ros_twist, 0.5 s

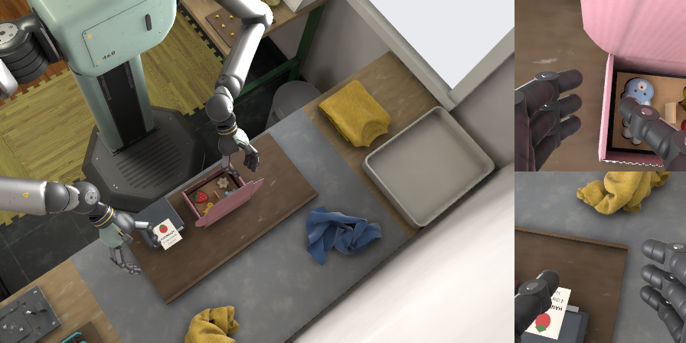R 560 -248 211, 69 19 -70, 26 -96 0, 70, tips 0 -44 145, 23 43 147, 0 43 146, -23 43 147. L 492 140 114, 59 0 -81, 1 -100 0, 31, tips 0 25 145, 23 -23 147, 0 -23 147, -23 -23 146. Base. Camera 837 -249 1484, -21 29 -93, 60 79 11

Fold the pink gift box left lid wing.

right_twist: {linear: {x: 0.000, y: 0.001, z: 0.000}, angular: {x: 0.00, y: 0.00, z: 0.00}}
right_gripper: {position: 0.070}
right_thumb: {thumb_x: 0.000, thumb_y: 0.000, thumb_z: 0.000}
right_index: {index_x: 0.000, index_y: 0.000, index_z: 0.000}
right_middle: {middle_x: 0.000, middle_y: 0.000, middle_z: 0.000}
right_ring: {ring_x: 0.000, ring_y: 0.000, ring_z: 0.000}
left_twist: {linear: {x: -0.050, y: 0.158, z: 0.107}, angular: {x: 0.00, y: -0.02, z: 0.01}}
left_gripper: {position: 0.038}
left_thumb: {thumb_x: 0.000, thumb_y: 0.000, thumb_z: 0.000}
left_index: {index_x: 0.000, index_y: 0.000, index_z: 0.000}
left_middle: {middle_x: 0.000, middle_y: 0.000, middle_z: 0.000}
left_ring: {ring_x: 0.000, ring_y: 0.000, ring_z: 0.000}
cmd_vel: {linear: {x: 0.000, y: 0.000}, angular: {z: 0.000}}
